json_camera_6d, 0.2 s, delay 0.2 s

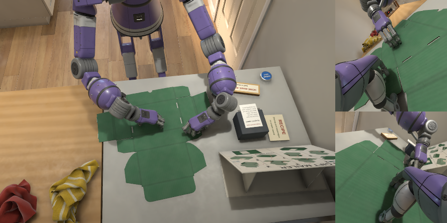R -80 54 1112, 1 46 89, 100 -9 3, 75, tips 16 -1 124, 21 91 125, 5 88 124, -12 93 122. L 125 91 1105, -5 60 80, 94 -24 24, 33, tips 15 -13 108, 16 -78 108, 6 -44 75, -10 -40 66. Base. Camera 1030, -1 -46 -89
{"right": {"position": [-0.080, 0.054, 1.112], "rotation": [-0.090, -0.882, 0.463, 0.996, -0.087, 0.029], "gripper": 0.075, "thumb": [0.016, -0.001, 0.124], "index": [0.021, 0.091, 0.125], "middle": [0.005, 0.088, 0.124], "ring": [-0.012, 0.093, 0.122]}, "left": {"position": [0.125, 0.091, 1.105], "rotation": [-0.331, -0.767, 0.549, 0.942, -0.238, 0.235], "gripper": 0.033, "thumb": [0.015, -0.013, 0.108], "index": [0.016, -0.078, 0.108], "middle": [0.006, -0.044, 0.075], "ring": [-0.010, -0.040, 0.066]}, "base": [0.000, 0.000, 0.000]}

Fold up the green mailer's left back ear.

{"right": {"position": [-0.083, 0.061, 1.127], "rotation": [-0.092, -0.886, 0.455, 0.996, -0.084, 0.037], "gripper": 0.073, "thumb": [0.015, 0.004, 0.125], "index": [0.022, 0.091, 0.125], "middle": [0.004, 0.092, 0.126], "ring": [-0.012, 0.093, 0.122]}, "left": {"position": [0.115, 0.083, 1.081], "rotation": [-0.334, -0.767, 0.548, 0.941, -0.235, 0.245], "gripper": 0.018, "thumb": [0.016, -0.017, 0.107], "index": [0.016, -0.078, 0.108], "middle": [0.006, -0.044, 0.075], "ring": [-0.010, -0.040, 0.067]}, "base": [0.000, 0.000, 0.000]}
